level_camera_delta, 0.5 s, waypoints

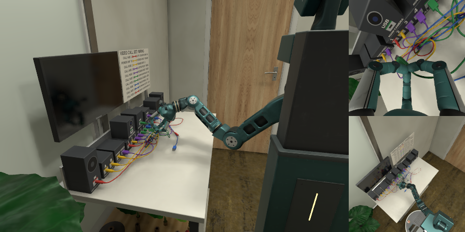R -108 421 925, -61 79 -6, 79 61 7, 1, tips 0 -5 133, 9 5 137, -9 5 137. Base. Camera 535, 0 35 94, 100 1 0

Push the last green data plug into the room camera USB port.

R443517519501537502499t500508494i483490485m517490485 B500500500
